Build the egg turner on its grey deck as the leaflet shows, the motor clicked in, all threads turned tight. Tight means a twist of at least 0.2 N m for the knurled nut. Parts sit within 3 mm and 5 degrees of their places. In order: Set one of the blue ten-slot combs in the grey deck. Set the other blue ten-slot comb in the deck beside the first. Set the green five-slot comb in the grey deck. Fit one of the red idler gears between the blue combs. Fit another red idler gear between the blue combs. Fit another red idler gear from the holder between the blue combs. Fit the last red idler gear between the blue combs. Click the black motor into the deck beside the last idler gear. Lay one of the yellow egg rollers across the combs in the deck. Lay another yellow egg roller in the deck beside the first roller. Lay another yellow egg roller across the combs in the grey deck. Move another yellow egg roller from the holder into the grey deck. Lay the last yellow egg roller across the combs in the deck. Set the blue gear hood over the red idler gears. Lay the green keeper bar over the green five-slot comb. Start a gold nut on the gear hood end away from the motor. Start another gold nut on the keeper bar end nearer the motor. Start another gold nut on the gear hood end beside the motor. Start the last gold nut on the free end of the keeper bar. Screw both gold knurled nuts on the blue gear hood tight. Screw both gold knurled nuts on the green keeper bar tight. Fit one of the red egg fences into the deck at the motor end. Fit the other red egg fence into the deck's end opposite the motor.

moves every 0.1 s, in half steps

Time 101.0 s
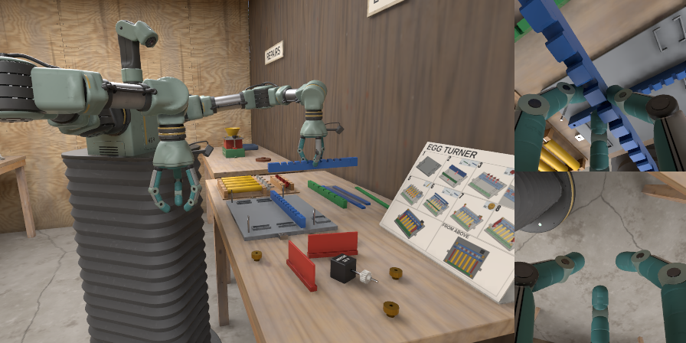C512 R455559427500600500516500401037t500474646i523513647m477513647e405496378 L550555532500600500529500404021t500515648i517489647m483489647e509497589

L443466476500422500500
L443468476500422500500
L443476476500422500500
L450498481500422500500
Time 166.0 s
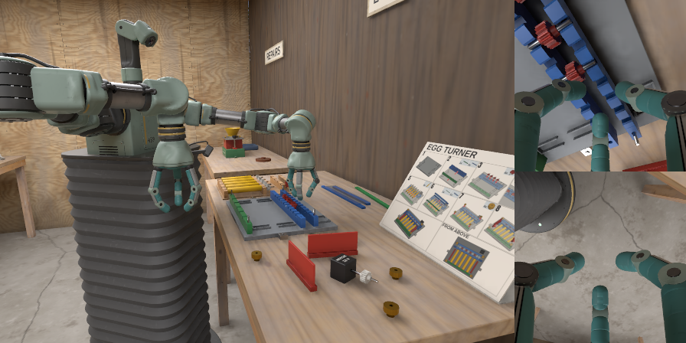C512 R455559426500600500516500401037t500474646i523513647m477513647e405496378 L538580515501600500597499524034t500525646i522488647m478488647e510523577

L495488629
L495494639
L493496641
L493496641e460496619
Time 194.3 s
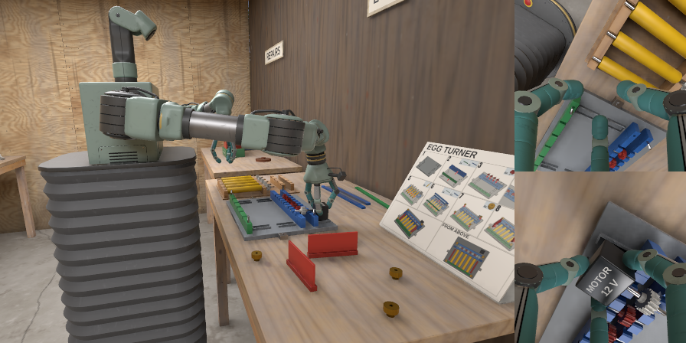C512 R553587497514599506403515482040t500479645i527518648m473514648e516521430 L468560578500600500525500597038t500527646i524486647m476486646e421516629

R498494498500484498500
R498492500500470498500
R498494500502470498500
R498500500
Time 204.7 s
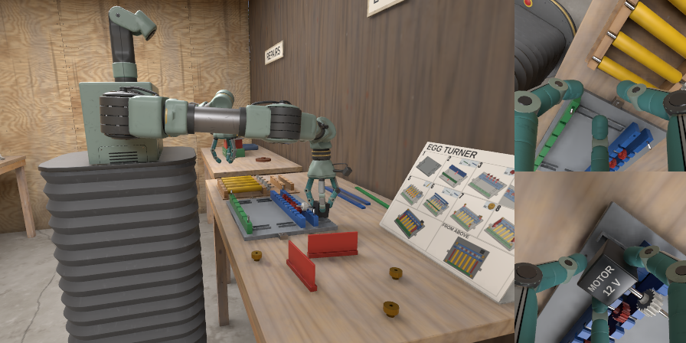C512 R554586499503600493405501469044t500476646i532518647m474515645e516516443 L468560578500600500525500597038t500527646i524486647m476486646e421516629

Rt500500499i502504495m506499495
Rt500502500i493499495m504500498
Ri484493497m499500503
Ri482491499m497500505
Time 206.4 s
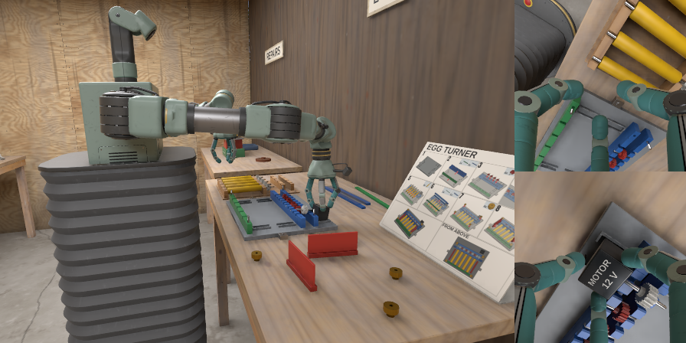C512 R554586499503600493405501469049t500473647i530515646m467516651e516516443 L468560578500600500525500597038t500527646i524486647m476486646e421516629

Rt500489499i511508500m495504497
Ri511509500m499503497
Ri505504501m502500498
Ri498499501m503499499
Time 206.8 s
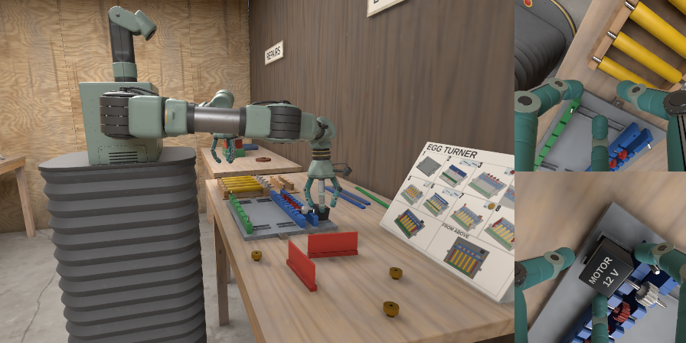C512 R554585499503600493405501469066t500463646i540523646m465519647e516516443 L468560578500600500525500597038t500527646i524486647m476486646e421516629

Ri494496500
Ri493496500m502500499
hold
hold
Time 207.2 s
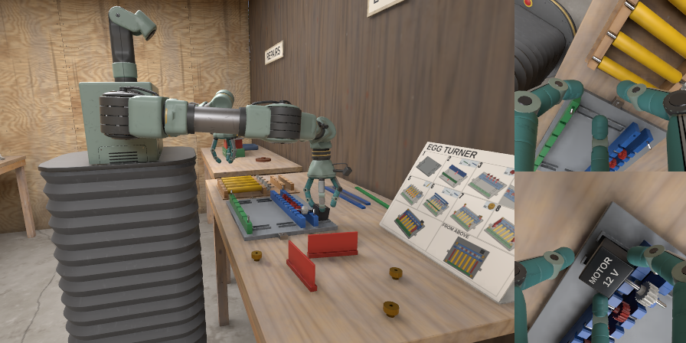C512 R554585499503600493405501469058t500463646i532519646m468519646e516516443 L468560578500600500525500597038t500527646i524486647m476486646e421516629

hold
R499504496500504510500
R499510496500506520500
R499514494501510528500
R499514494501510530500
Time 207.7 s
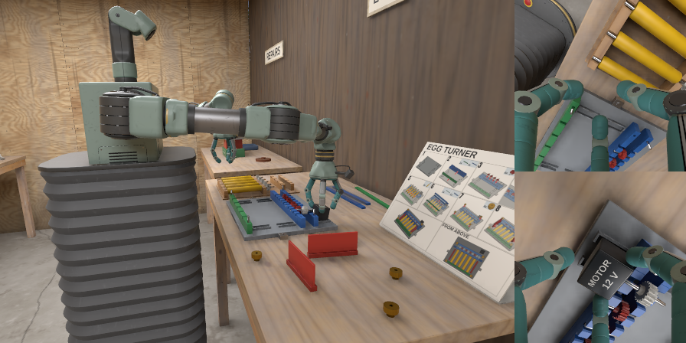C512 R554587499494600493404493472058t500463646i532518646m468519646e516517447 L468560578500600500525500597038t500527646i524486647m476486646e421516629

R499512494503508526500
R497508496501506518500
hold
R498500498501502504500
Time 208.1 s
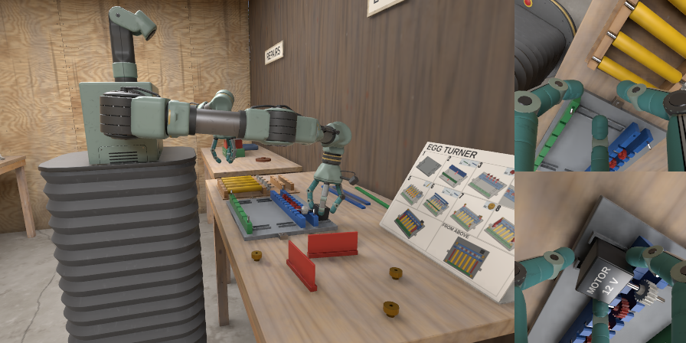C512 R553589498482598494405481476058t500463646i532518646m468519646e515519453 L468560578500600500525500597038t500527646i524486647m476486646e421516629

hold
hold
hold
Rt500510500i493496500m508495500
Rt500516500
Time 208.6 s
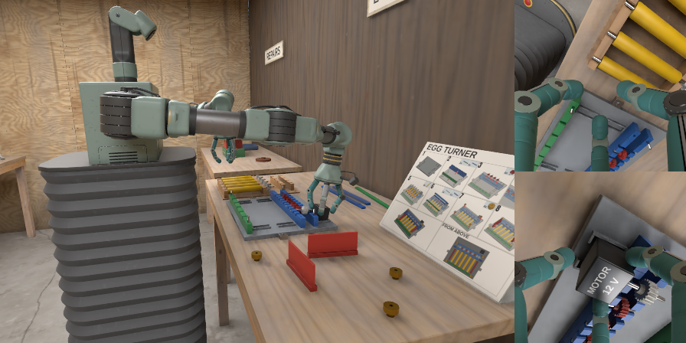C512 R554589498481598495405481476056t500465646i531518646m469518646e514519453 L468560578500600500525500597038t500527646i524486647m476486646e421516629

R497498496
Ri492496500m505497500
Rt500505500i488495499m508496500
Rt500507499i484493497m511495498
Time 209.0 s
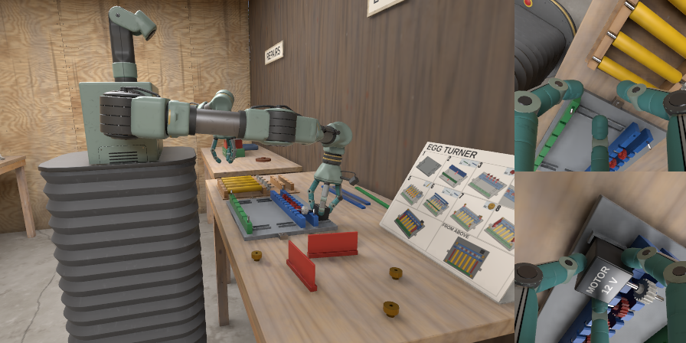C512 R554588498481598495405481476042t500476647i528516648m472515648e515519453 L468560578500600500525500597038t500527646i524486647m476486646e421516629

Rt500509498i482492495m514494497
Rt500511497i480492493m517494495
Rt500512495i478491490m519494493
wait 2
R500500498
R502498498502498500500
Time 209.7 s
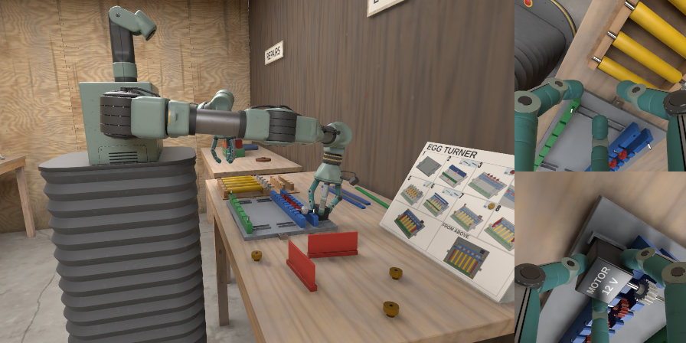C512 R554588498481598495405481476040t500478647i527515648m473515648e515519453 L468560578500600500525500597038t500527646i524486647m476486646e421516629

R504498499
R504498499
R502498498501500494500
R497500496502500487500t500500499i496497498m505497498
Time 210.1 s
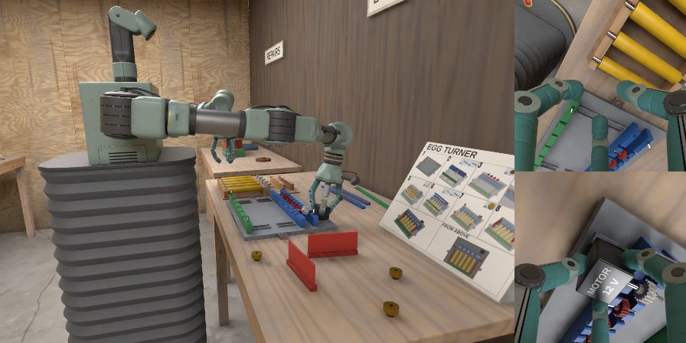C512 R554588498482598495405481475040t500479647i527516648m472516648e514519453 L467560578500600500525500597038t500527646i524486647m476486646e421516629

R495500495503500483500t500501499i494495497m508496496
R491500496505500481500i492493496m510494495
R491500496507500481500t500503499i489492495m513493494
R489500496507500481500t500505499i486491494m516493494
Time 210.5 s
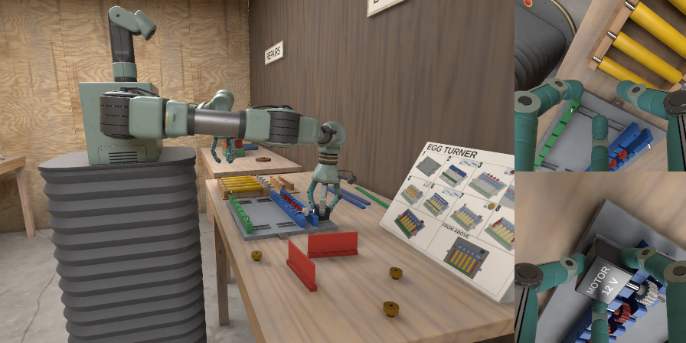C512 R554589498492600497404491475041t500477647i528514647m473515646e516519445 L467560578500600500525500597038t500527646i524486647m476486646e421516629

R491500496505500483500t500507498i483492493m518493494
R491502497504500487500
R493502497503500491500
Rt500505498i495502501m504502501
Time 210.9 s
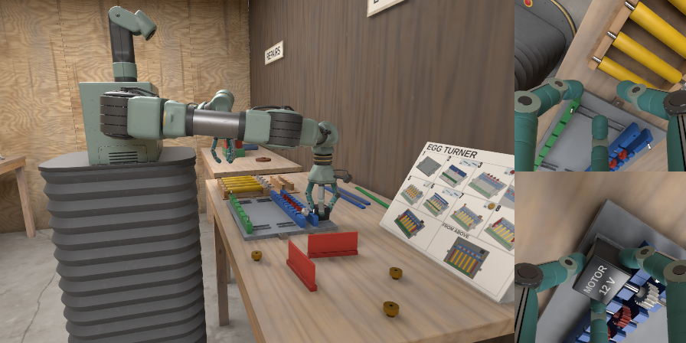C512 R553589498500600499403500474040t500476648i528513646m473513646e516519439 L468560578500600500525500597038t500527646i524486647m476486646e421516629

Rt500508497i492504501m506503501
Rt500511496i489505502m509503502
Rt500513495i486503500m513503501
Rt500514495i484501498m516501499
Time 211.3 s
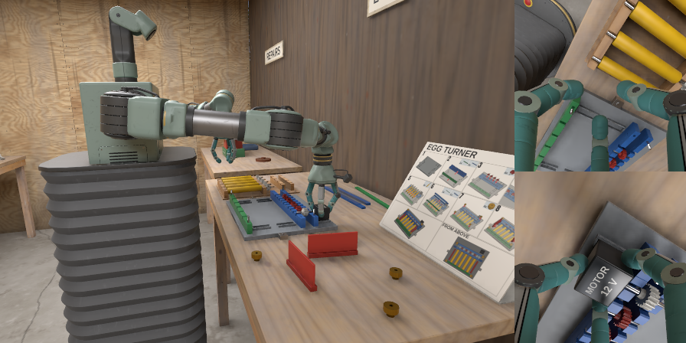C512 R554589498501600500403501475041t500478647i527517649m472516649e516519438 L468560578500600500525500597038t500527646i524486647m476486646e421516629

R491502497502502500500t500514494i482498494m518498495
R489500498501502496500
R487500496503504491500
R487498496504502487500t500497501i496493495m504494495
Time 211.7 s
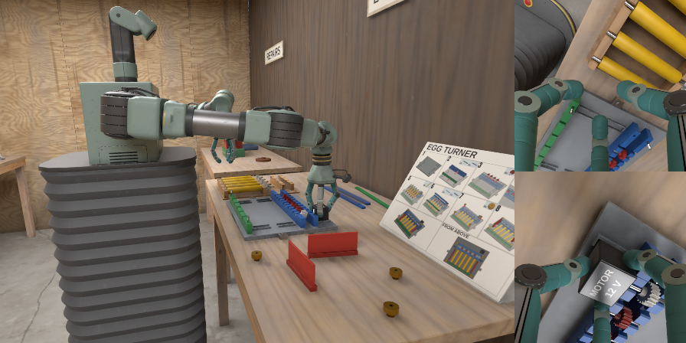C512 R553589498504600500403504475040t500481646i527519649m473519650e516519437 L468560578500600500525500597038t500527646i524486647m476486646e421516629

R487496496504502487500t500494501i496490494m503492494
R487496496504500489500t500493502i495488494m502491495
R491498497503500491500t500498500i491490493m507492493
R495500497t500504499i487494495m511495495
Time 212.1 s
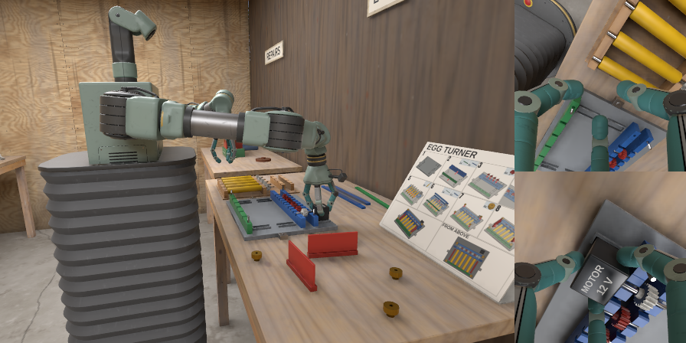C512 R552588497510599503403511476042t500473648i528509645m472510645e516520433 L467560578500600500525500597038t500527646i524486647m476486646e421516629

R498504498t500510497i484499497m514500497
R500504500
R498504500t500508498i496507503m504505503
Rt500509497i494508502m508506503
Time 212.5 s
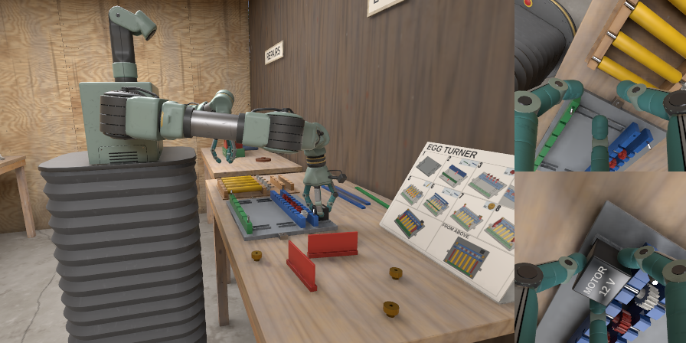C512 R552589497511599503404512476041t500476647i527513646m472513646e516520433 L468560578500600500525500597038t500527646i524486647m476486646e421516629

Rt500511497i492509502m511506503
R495502497498500502500t500512496i488507500m514505501
Rt500512496i485503498m517501498
Ri483498495m519497494
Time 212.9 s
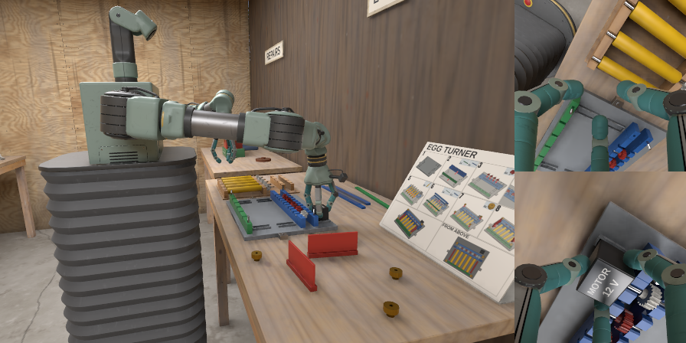C512 R553589498511599502404511476042t500480647i527519649m473519650e516520433 L468560578500600500525500597038t500527646i524486647m476486646e421516629

hold
Rt500499500i498496498m502497497
Ri499499500m501499500
Ri500501501m500501501
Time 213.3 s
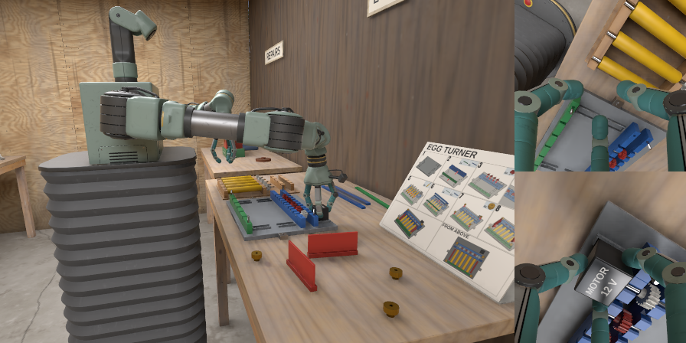C512 R552589498511599502403511476043t500477648i529517649m471516649e516520433 L468560578500600500525500597038t500527646i524486647m476486646e421516629

Rt500500499i501504500m499503501
Rt500499499i502504500m498504500
Rt500498499i504504499m497504499
Rt500488499i508504498m494503498
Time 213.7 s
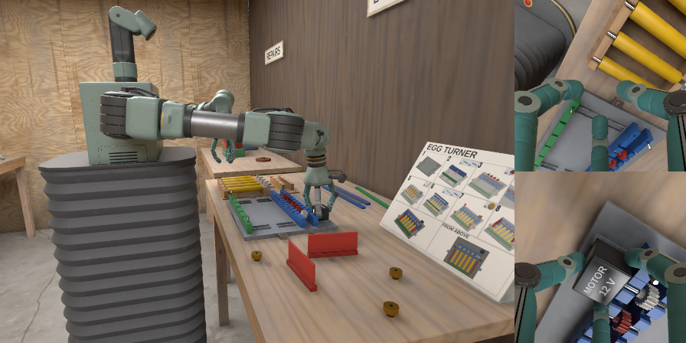C512 R552589497511599502403511476049t500474647i530519649m470519650e516520433 L468560578500600500525500597038t500527646i524486647m476486646e421516629

Rt500485499i509504498m495502497
Rt500489500i508503498m497501497
Rt500497500i505503498m499500497
Rt500502500m501499498
Ri502503499
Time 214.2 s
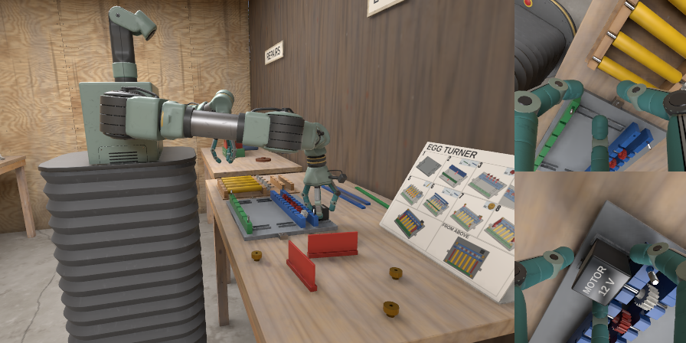C512 R552589497511599502403511476062t500462647i537519646m467519646e516520433 L468560578500600500525500597038t500527646i524486647m476486646e421516629

Ri501503500m502499501
hold
Ri500503501
hold
Ri499504502
R498492498
R498480498i499504501
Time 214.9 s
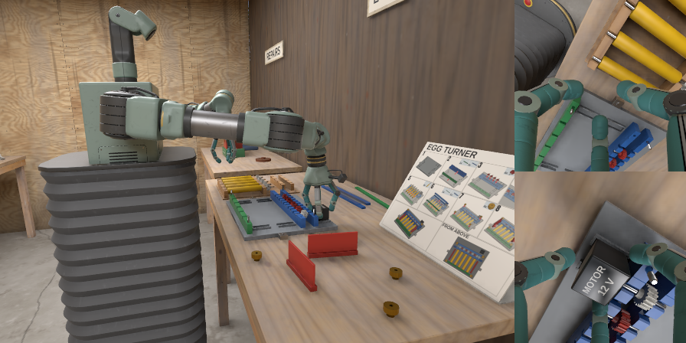C512 R552589497510599502404510476059t500464647i536520647m469518646e516520433 L468560578500600500525500597038t500527646i524486647m476486646e421516629

R498466498499500506500i498504501
R498452498497500517500
R498454498496500521500i499501500
R498468500497500517500i497496499
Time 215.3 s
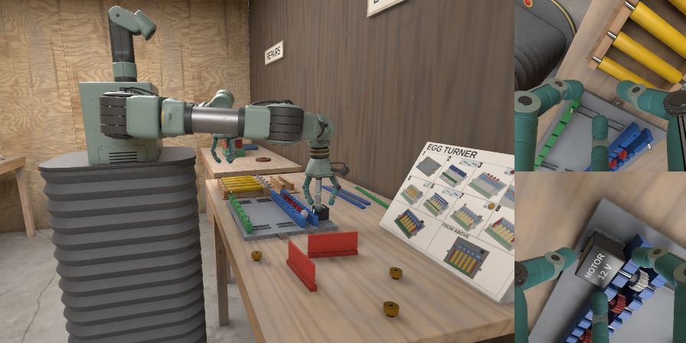C512 R552583497502600500403502476060t500464647i534523647m469518646e517516435 L467560578500600500525500597038t500527646i524486647m476486646e421516629

Ri497495499
hold
Ri498498500
hold
Rt500510500i491495500m508495500
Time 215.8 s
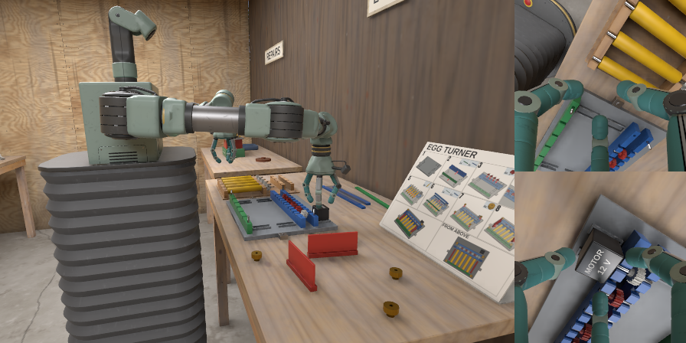C512 R552582497500600500403500476056t500464647i531518646m469518647e517514437 L468560578500600500525500597038t500527646i524486647m476486646e421516629

Rt500522501i488493503m513493503
Rt500522501i488493503m513493503
Rt500517499i486492500m515492500
Ri486492498m514492498
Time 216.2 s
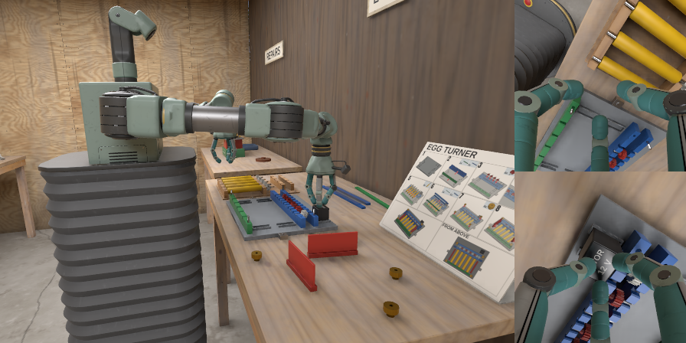C512 R552582497500600500403500476018t500488647i517510649m484510649e517514437 L468560578500600500525500597038t500527646i524486647m476486646e421516629

Rt500504499m510494497
hold
hold
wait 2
R498508498
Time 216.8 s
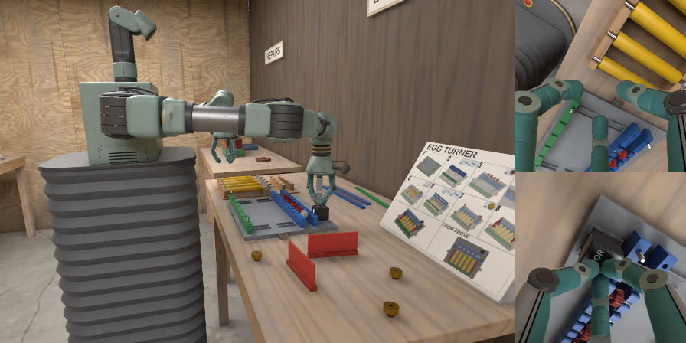C512 R552582497500600500403500476004t500490646i509505647m491505647e517514437 L468560578500600500525500597038t500527646i524486647m476486646e421516629

R498516498
R498524498
R498526498
R498532498
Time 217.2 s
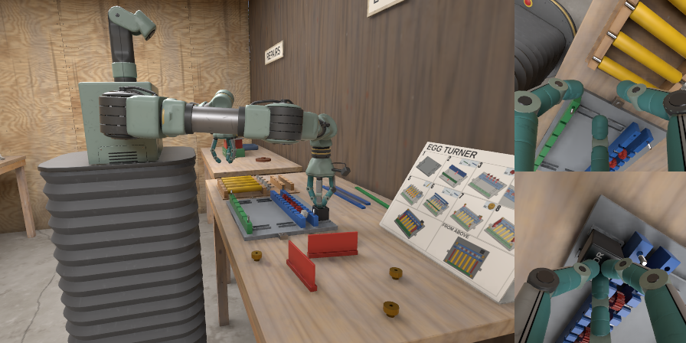C512 R552583497500600500403500476004t500490646i508505646m491505646e517516437 L467560578500600500525500597038t500527646i524486647m476486646e421516629

R498538498t500500501m500500501
R498540498i501499501
R497536496t500499501
R497524496t500498502i501498502m500498502
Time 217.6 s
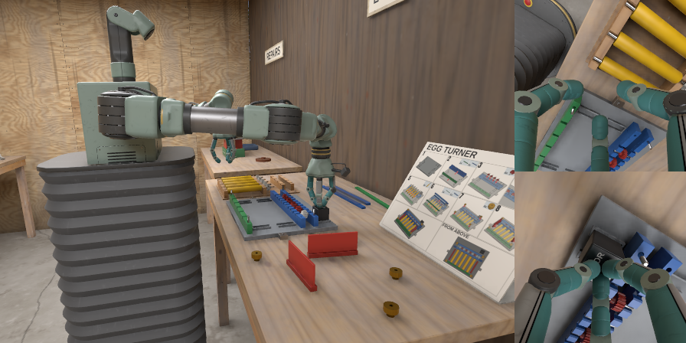C512 R552583497501600500403501476004t500491646i509506646m492506646e517516437 L467560578500600500525500597038t500527646i524486647m476486646e422516629

R497510496t500497502i501497502m499498502
R497498496
R498488498
R498486498t500500499i501501499m499501499
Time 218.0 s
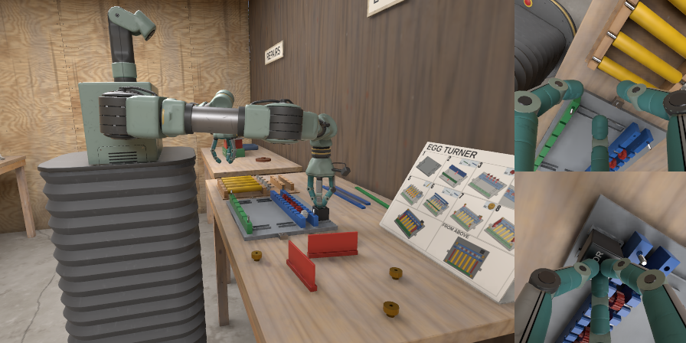C512 R552583497500600500403500476003t500489648i508504648m492504648e517515437 L468560578500600500525500597038t500527646i524486647m476486646e421516629

Rt500501498i501502498m499502498
Ri500502498m500501498
Rt500501500i500501500
Rt500500501i500500501m500500501
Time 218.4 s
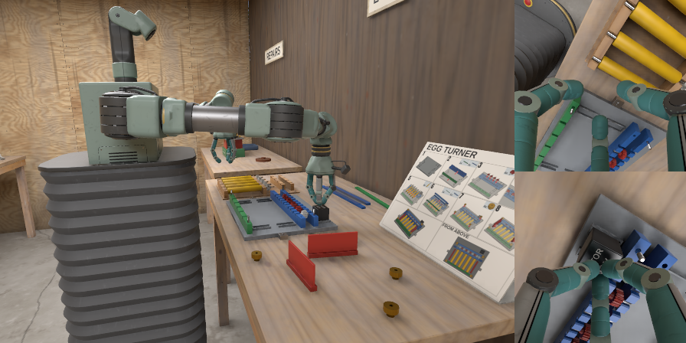C512 R551582497500600500403500476004t500490646i509505646m491505646e517514437 L467560578500600500525500597038t500527646i524486647m476486646e421516629

hold
Rt500478500i514508500m486508500
Ri513507499m487507499
Rt500481499i514508499m486508499
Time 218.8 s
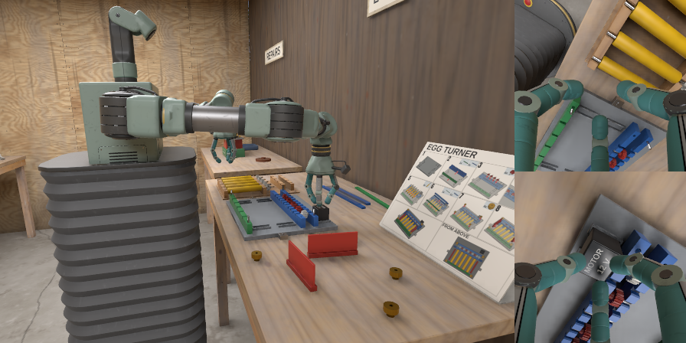C512 R551582497500600500403500476031t500472647i519511646m482511646e517514437 L468560578500600500525500597038t500527646i524486647m476486646e421516629

Ri517510500m482510500
Ri514508501m486508501
hold
hold
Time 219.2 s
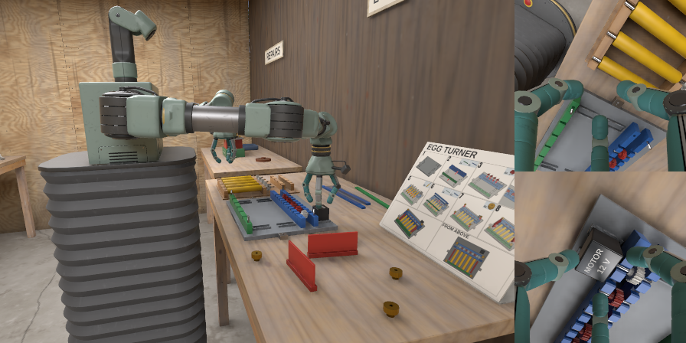C512 R551582497500600500403500476056t500468646i533519647m467519647e517514437 L468560578500600500525500597038t500527646i524486647m476486646e421516629

hold
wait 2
R502516500
R504532499
R504542499
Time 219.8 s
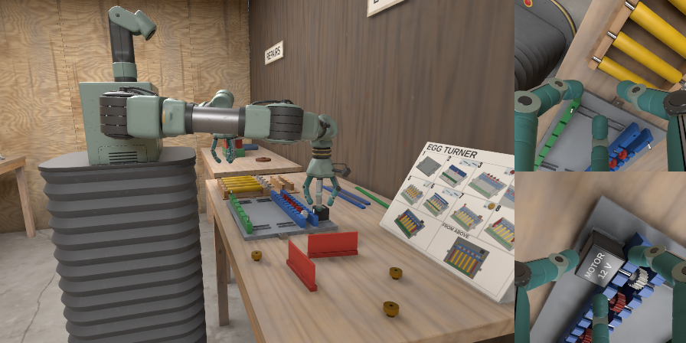C512 R552585497500600500403500476057t500468646i534520647m466519647e517516437 L467560578500600500525500597038t500527646i524486647m476486646e421516629

R502538500
R500524500
R498512498
hold
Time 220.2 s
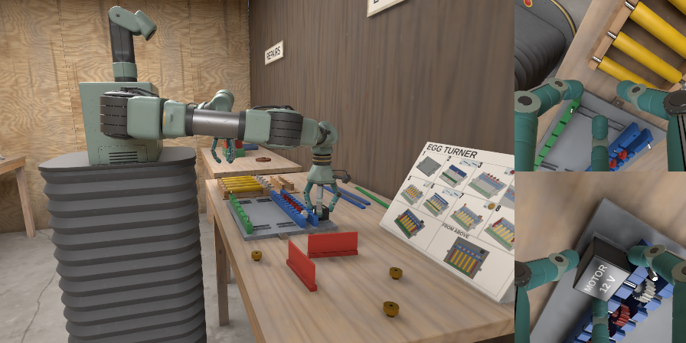C512 R552589498500600500403500476057t500468646i534520647m466519647e516519438 L468560578500600500525500597038t500527646i524486647m476486646e421516629

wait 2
Rt500509500i492495500m508496500
hold
Ri493496500
Rt500504501m504498500
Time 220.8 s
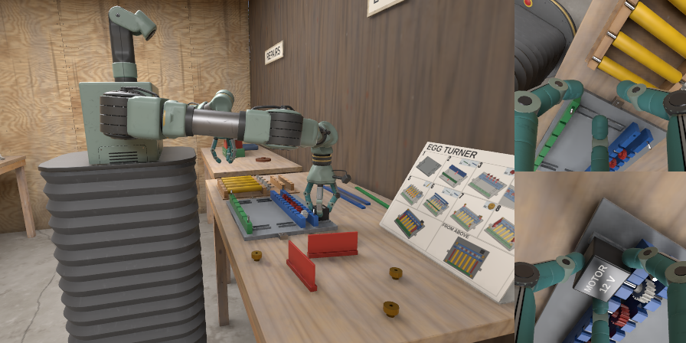C512 R552589498500600500403500476046t500474647i529516647m471517647e516519438 L468560578500600500525500597038t500527646i524486647m476486646e421516629

Rt500507500i495497499m506496499
Rt500509499i492496498m508495498
R498500498t500511497i490495496m510493497
Rt500512495i489494495m511492496
Rt500512494i487493495m512492496
Rt500512492i486492494m514492494
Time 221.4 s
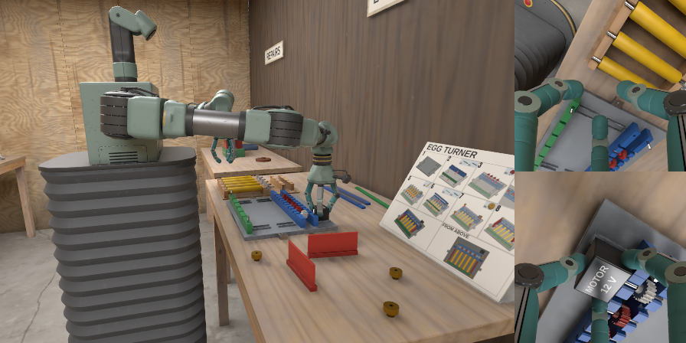C512 R553589498500600500403500476042t500477647i528516647m472515647e516519438 L468560578500600500525500597038t500527646i524486647m476486646e421516629

hold
hold
Rt500501501i498499501m502501500
Rt500502502m503502500
R498496498t500504502i496499501m504502500
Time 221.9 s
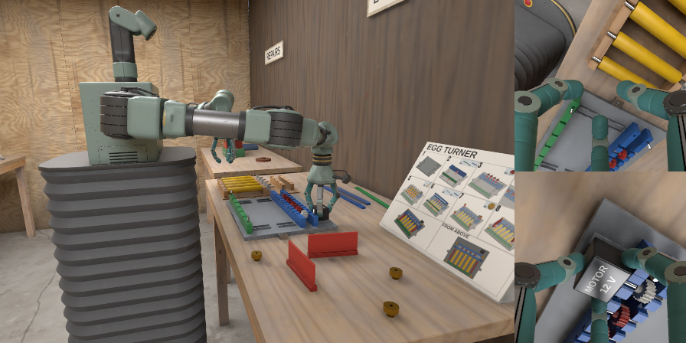C512 R552589498500600500403500476044t500475647i529516647m472515647e516519438 L468560578500600500525500597038t500527646i524486647m476486646e421516629

R498496498t500507501i493499500m507502500
Rt500508498i491498498m509501499
Rt500509496i490497497m511499498
hold
hold
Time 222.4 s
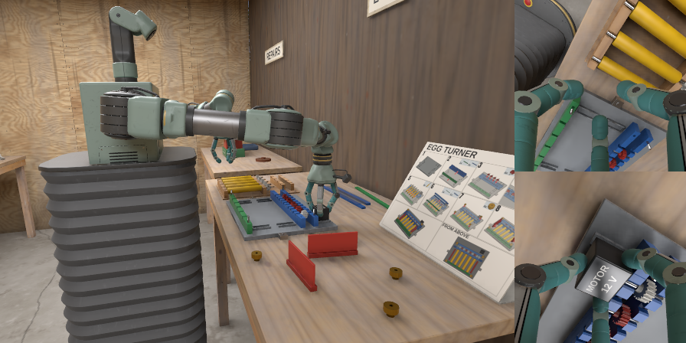C512 R553589498500600500403500476042t500477648i528517648m472517648e516519438 L468560578500600500525500597038t500527646i524486647m476486646e421516629

hold
R495494497t500500498i498498498m502498498
R495490497t500500497i497497497m504496497
R495494497t500501496i495496496m505495496
R498500498t500504496i493496496m507496496
R498506498t500507496i491497496m510497496
